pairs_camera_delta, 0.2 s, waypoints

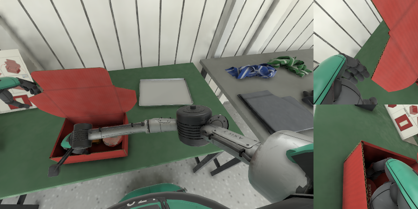R -329 202 526, -2 65 76, -94 -28 21, 48, tips 15 14 124, 24 76 126, 7 78 125, -10 42 56, -22 41 51. L -496 -20 484, 4 51 86, -30 83 -48, 41, tips 15 -19 124, 21 -75 125, 4 -75 125, -13 -75 122, -27 -78 109. Base. Head -11 46. Camera 559, 2 -64 -77

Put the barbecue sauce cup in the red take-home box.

R: position x=+0 y=+0 z=+0 grip=+3 thumb thumb_x=+0 thumb_y=-2 thumb_z=+0 index index_x=+0 index_y=+1 index_z=+0 middle middle_x=+0 middle_y=+1 middle_z=+0 ring ring_x=+0 ring_y=+0 ring_z=+0 little little_x=+0 little_y=-1 little_z=+0 | L: position x=+0 y=+0 z=+0 grip=+1 thumb thumb_x=+0 thumb_y=+0 thumb_z=+0 index index_x=+0 index_y=+0 index_z=+0 middle middle_x=+0 middle_y=+0 middle_z=+0 ring ring_x=+0 ring_y=+0 ring_z=+0 little little_x=+0 little_y=+0 little_z=+0 | base forward=+0 left=+0 turn_left=+0.0
